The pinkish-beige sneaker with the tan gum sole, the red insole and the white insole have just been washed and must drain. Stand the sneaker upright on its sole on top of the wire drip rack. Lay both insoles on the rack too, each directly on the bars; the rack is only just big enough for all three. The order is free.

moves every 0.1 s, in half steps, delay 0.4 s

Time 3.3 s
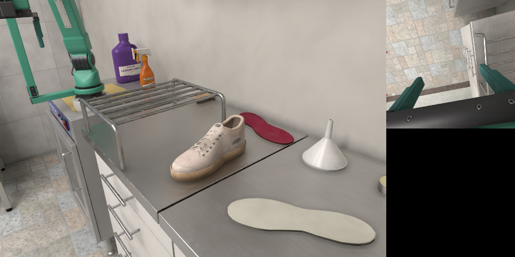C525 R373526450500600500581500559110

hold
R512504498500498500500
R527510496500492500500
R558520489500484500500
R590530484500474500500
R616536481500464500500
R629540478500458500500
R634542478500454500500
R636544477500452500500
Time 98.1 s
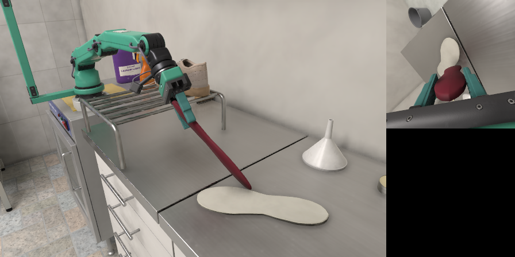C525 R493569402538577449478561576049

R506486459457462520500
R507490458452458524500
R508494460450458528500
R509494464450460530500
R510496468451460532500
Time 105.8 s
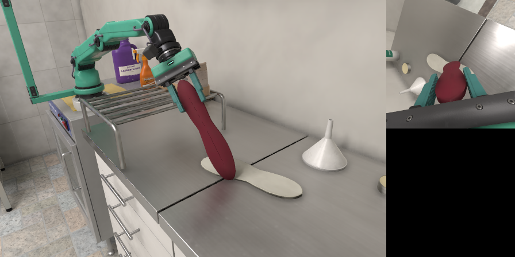C525 R496560410538580454411545506049

R460440492495538455500
R452444501501542450500
R446452510508544450500
R443460518512544449500
R442468527517544448500
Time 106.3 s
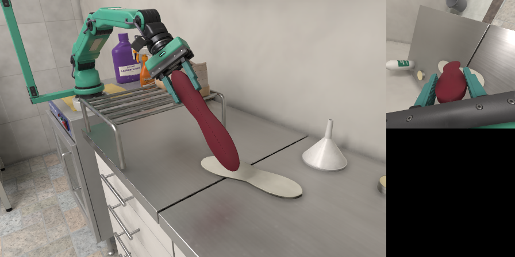C525 R492550407544569443423562515049

R443474534520542448500
R442478540521542450500
R441484545522540448500
R440488549525540449500
R439494552528540449500
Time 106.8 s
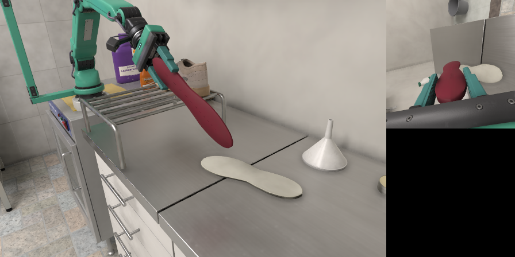C525 R482542410548558434455581538049

R439496555528538449500
R441500558529538450500
R441502561531538449500
R439506565532538451500
R439508568532538451500
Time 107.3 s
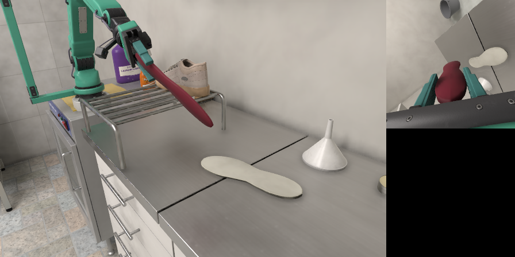C525 R470539420548552429499581559049

R437512572532538451500
R437514575535538451500
R435516581535538451500
R434518587536538453500
R432522594535536454500
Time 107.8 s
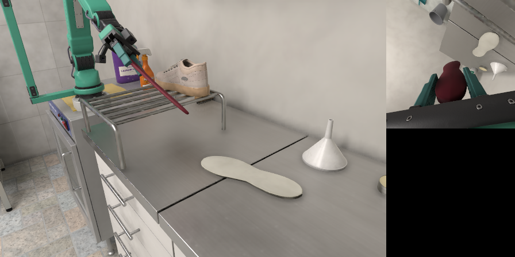C525 R458540433547550428542559569049

R432528597534536457500
R437534590529530466500
R448538579524522475500
R463536559517514486500
R475530539
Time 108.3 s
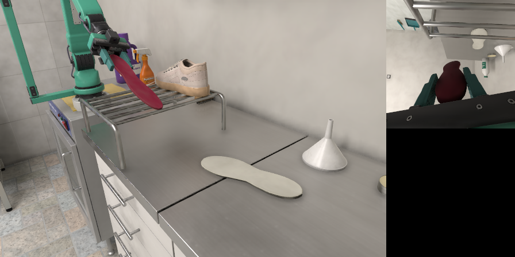C525 R444543450546552428574522563049

R486518521
hold
hold
hold
hold
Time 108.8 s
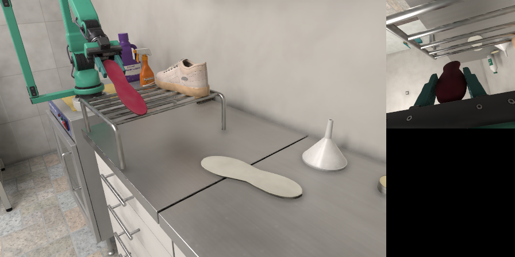C525 R435550463544556430584502554049

hold
R500500500
R499500498
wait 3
R500506500
R498514501
R497530503
R495542504501500502500
R494552508505500503500
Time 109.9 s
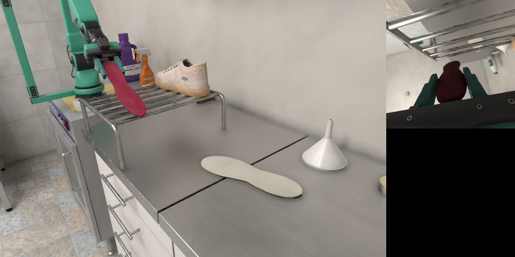C525 R434551464544556430584502554049

R490558513508500506500
R490562516512500508500
R490564516514498511500
R493564513516498510500
R493562511514498511500
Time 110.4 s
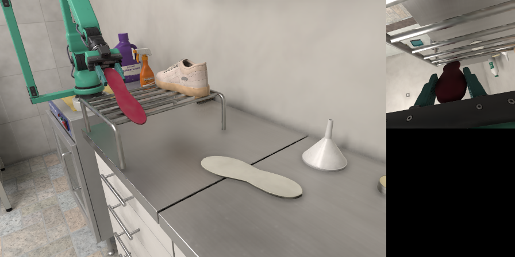C525 R433559465543558431584503554049

R496552508
R497540505
R500526503
R500516503501500502540
R501508502501500502540
